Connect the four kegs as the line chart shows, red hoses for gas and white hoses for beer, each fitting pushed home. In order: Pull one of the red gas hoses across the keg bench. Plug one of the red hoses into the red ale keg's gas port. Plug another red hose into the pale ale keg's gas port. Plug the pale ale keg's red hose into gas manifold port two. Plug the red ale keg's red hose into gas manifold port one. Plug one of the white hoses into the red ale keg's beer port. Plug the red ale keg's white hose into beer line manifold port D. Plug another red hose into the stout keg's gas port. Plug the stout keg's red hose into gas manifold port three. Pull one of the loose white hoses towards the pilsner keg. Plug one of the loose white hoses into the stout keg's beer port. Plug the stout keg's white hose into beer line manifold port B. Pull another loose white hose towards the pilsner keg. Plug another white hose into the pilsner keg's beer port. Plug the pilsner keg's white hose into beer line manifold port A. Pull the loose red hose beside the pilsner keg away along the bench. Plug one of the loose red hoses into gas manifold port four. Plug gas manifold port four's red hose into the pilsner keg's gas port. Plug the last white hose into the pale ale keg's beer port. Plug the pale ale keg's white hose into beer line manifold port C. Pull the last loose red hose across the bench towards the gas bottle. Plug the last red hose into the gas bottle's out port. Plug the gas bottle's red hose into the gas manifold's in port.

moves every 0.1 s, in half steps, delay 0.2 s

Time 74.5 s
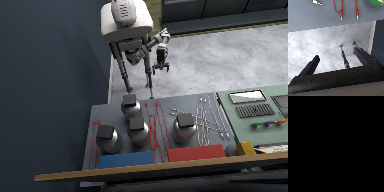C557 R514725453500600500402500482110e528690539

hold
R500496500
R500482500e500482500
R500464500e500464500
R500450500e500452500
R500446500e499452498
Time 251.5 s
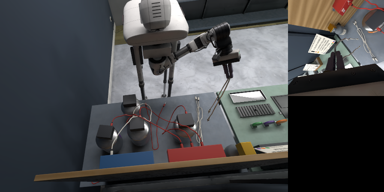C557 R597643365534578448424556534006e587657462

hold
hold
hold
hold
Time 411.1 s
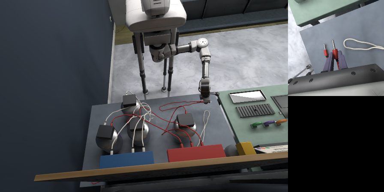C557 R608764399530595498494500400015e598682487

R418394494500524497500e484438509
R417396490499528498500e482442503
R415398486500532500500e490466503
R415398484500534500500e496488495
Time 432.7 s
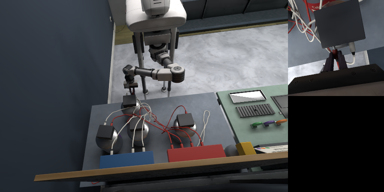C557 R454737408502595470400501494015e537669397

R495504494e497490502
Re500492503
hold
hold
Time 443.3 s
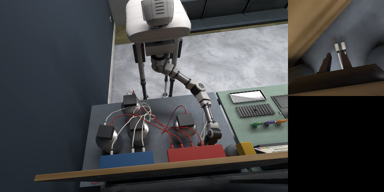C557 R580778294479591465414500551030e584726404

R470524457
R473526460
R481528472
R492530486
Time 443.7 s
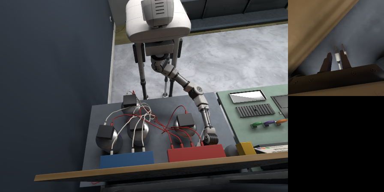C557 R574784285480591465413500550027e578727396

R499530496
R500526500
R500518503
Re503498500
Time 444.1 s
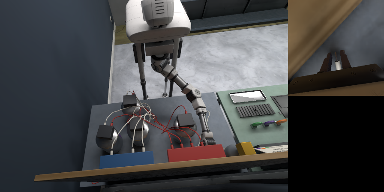C557 R573789283480591464413500550027e575729394

R500506500502500499474
hold
hold
hold
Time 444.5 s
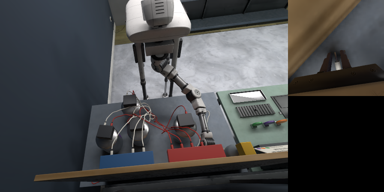C557 R573790283480591464413500550027e575728394

hold
hold
hold
hold
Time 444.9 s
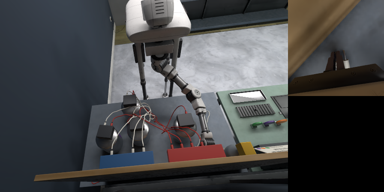C557 R572790283480591465413500550005e575728394

R518506494500498500500
R535506486
R544508485
R539508486500498500524
R523508490
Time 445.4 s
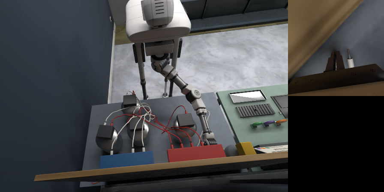C557 R577789281479591465413500550005e573727391

R509508496
hold
hold
hold
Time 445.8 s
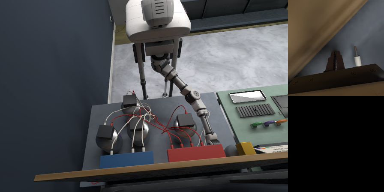C557 R581789280480591464413500549016e572725389

hold
hold
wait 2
R506488501499500498500
R510470507
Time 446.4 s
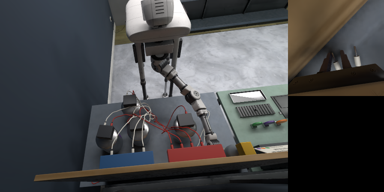C557 R580789280480591465413500549028e572726389

R518462527
R526472548e545500554
R530486553
R524492542
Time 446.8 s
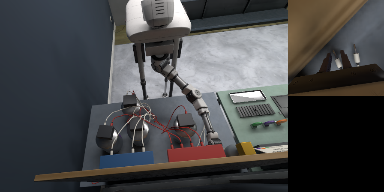C557 R583784284481591464413501549029e578725396

R514496525
hold
hold
hold
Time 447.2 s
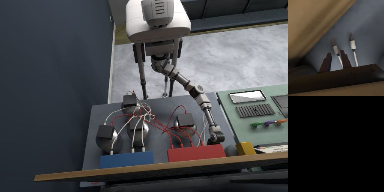C557 R587783291481591464413501549029e582726402

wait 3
R497502500500496500503
R496504498500490500506
R494508499500480500500
R495510496500476500507
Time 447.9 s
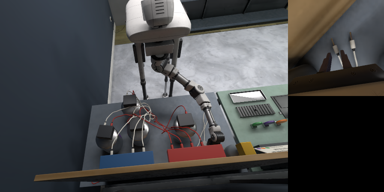C557 R587783291481591464412500547029e582726402

R495518494500478500500
R494524489500484500500
R494528489
R494526489
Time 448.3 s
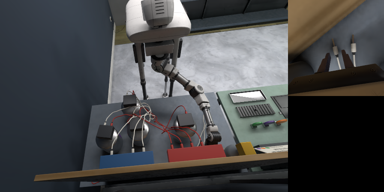C557 R586786290487591461406500534036e581729402

R497516492
hold
hold
R500506500502500499464
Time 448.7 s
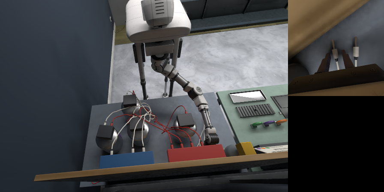C557 R585790289487591461405500532036e580730401

hold
hold
hold
hold
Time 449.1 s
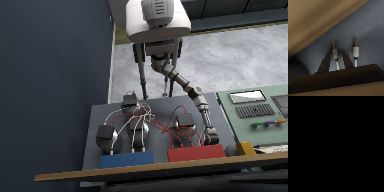C557 R585790289487592462405500532032e580730400

R503506498
hold
hold
hold
R506488508
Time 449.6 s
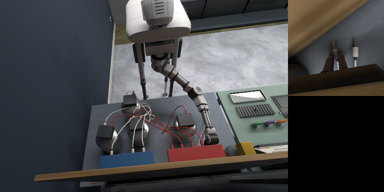C557 R585790289487592462405500532015e580730400

R510470520e522488523
R512442533e534480539
R514424545500498500500e539476548
R518410557501496502500e542474559
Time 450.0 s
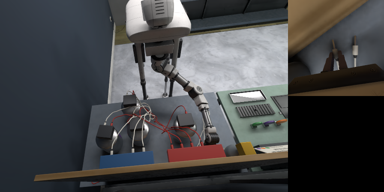C557 R586786291488592462405501532015e584728405

R521402564501494502500e541472564
R522396569501494502500e539468566
R518392571501494502500e535464564
R514390569501492502500e530462557
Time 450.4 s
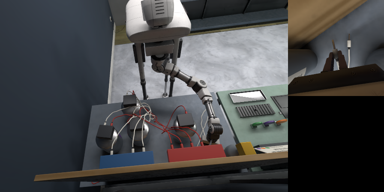C557 R590768303489592461404501528015e592722417

R508388567501490502500e527458552
R502386563501488502500e523454548
R498386561501488502500e520452543
R496394555500488500500e516454538
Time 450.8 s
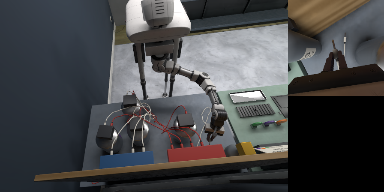C557 R592746317491592461402500522015e598714429

R496408548500488500500e512462529
R496432535501492502500e508468517
R497456522501496502500e504478509
R498480511e502490506
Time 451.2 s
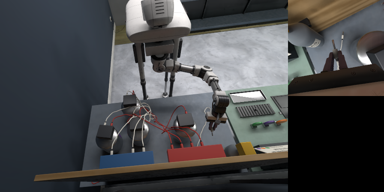C557 R592725328495591460401501514015e600706435

Re501496504
R500498500
hold
hold
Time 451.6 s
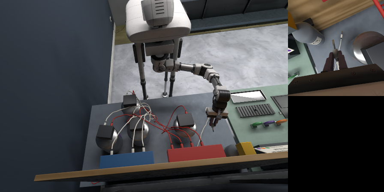C557 R592722330495592460401500513015e601705436

hold
hold
B495499500
B484497500
R500498503500498500500 B471494499
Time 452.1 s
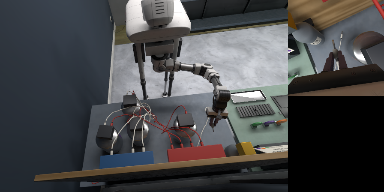C557 R592721330495592460401500513015e601705436

B466493499
B473494499
R500502497 B487497500
hold
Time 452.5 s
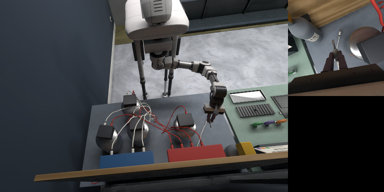C557 R588721341495592460401500512015e597705448

hold
hold
hold
hold
